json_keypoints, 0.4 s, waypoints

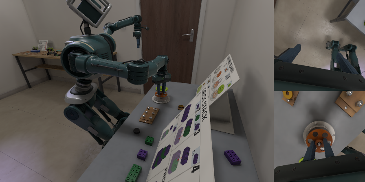R 461 -63 56, -1 0 -100, -89 -46 0, 24. L 299 424 275, 0 0 -100, 0 -100 0, 110. Base. Camera 384 -884 490, -9 89 -46, 100 7 -6
{"right": {"points": [462.1, -63.4, 175.7, 481.2, -53.0, 55.6, 441.7, -73.2, 55.8]}, "left": {"points": [299.4, 424.4, 394.5, 299.3, 359.3, 274.6, 299.3, 489.3, 274.5]}, "base": [0.0, 0.0, 0.000]}

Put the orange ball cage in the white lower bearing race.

{"right": {"points": [462.3, -63.1, 164.8, 470.5, -58.3, 44.7, 452.3, -67.7, 44.8]}, "left": {"points": [299.4, 424.3, 394.6, 299.3, 359.2, 274.6, 299.3, 489.2, 274.5]}, "base": [-0.1, -0.2, 0.000]}
